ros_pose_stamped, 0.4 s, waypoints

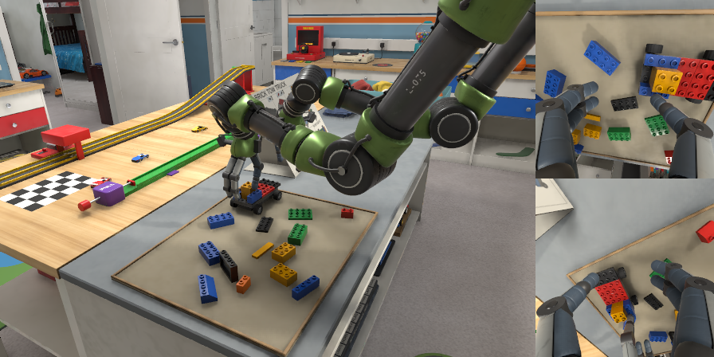R 602 1 118, 0 0 -100, -99 15 0, 72, tips 0 -45 145, 12 44 147, -12 44 147. L 615 175 95, -2 14 -99, 14 -98 -14, 72, tips 0 45 145, 12 -44 146, -12 -44 147. Base. Camera -46 802 533, 62 -67 -41, -74 -67 -3
right_pose: {position: {x: 0.6024, y: 0.0012, z: 0.1183}, orientation: {x: 0.653, y: -0.758, z: -0.001, w: 0.002}}
right_gripper: {position: 0.0718}
right_thumb: {thumb_x: 0.0000, thumb_y: -0.0450, thumb_z: 0.1455}
right_index: {index_x: 0.0115, index_y: 0.0439, index_z: 0.1466}
right_middle: {middle_x: -0.0115, middle_y: 0.0440, middle_z: 0.1466}
left_pose: {position: {x: 0.6146, y: 0.1752, z: 0.0947}, orientation: {x: -0.995, y: -0.070, z: 0.005, w: 0.069}}
left_gripper: {position: 0.0719}
left_thumb: {thumb_x: 0.0000, thumb_y: 0.0448, thumb_z: 0.1453}
left_index: {index_x: 0.0115, index_y: -0.0441, index_z: 0.1464}
left_middle: {middle_x: -0.0115, middle_y: -0.0442, middle_z: 0.1468}
base: {forward: 0.0000, left: 0.0000, turn_left: 0.000}

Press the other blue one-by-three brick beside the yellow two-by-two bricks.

right_pose: {position: {x: 0.6023, y: 0.0010, z: 0.1184}, orientation: {x: 0.653, y: -0.758, z: -0.001, w: 0.002}}
right_gripper: {position: 0.0720}
right_thumb: {thumb_x: 0.0000, thumb_y: -0.0445, thumb_z: 0.1454}
right_index: {index_x: 0.0115, index_y: 0.0438, index_z: 0.1467}
right_middle: {middle_x: -0.0115, middle_y: 0.0439, middle_z: 0.1467}
left_pose: {position: {x: 0.6153, y: 0.1748, z: 0.0879}, orientation: {x: -0.995, y: -0.066, z: 0.005, w: 0.074}}
left_gripper: {position: 0.0716}
left_thumb: {thumb_x: 0.0000, thumb_y: 0.0446, thumb_z: 0.1452}
left_index: {index_x: 0.0115, index_y: -0.0437, index_z: 0.1469}
left_middle: {middle_x: -0.0115, middle_y: -0.0441, middle_z: 0.1469}
base: {forward: 0.0000, left: -0.0001, turn_left: 0.000}
